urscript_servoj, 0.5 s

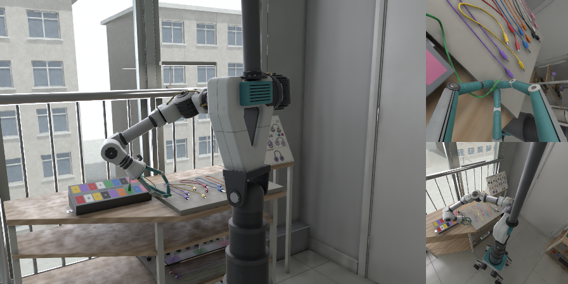R joints 88 -3 -123 55 -79 107 54, 467 -67 52, -35 -64 -69, -92 12 36, 7, tips 0 -14 199, 5 4 198, -8 6 199. Torso joints 344. Base. Camera -628 870 533, 65 -74 -18, -75 -66 -1
servoj([1.5279, -0.0466, -2.1381, 0.9546, -1.3844, 1.8748, 0.9502])
rq_move(244)
set_thumb([0.000, -0.014, 0.199])
set_index([0.005, 0.004, 0.198])
set_middle([-0.008, 0.006, 0.199])
set_torso([0.344])
set_base([0.000, 0.000, 0.0000])

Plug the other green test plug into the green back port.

servoj([1.5411, -0.0960, -2.1636, 1.0431, -1.4655, 1.8341, 0.8783])
rq_move(255)
set_thumb([0.000, -0.010, 0.198])
set_index([0.005, 0.003, 0.198])
set_middle([-0.005, 0.000, 0.197])
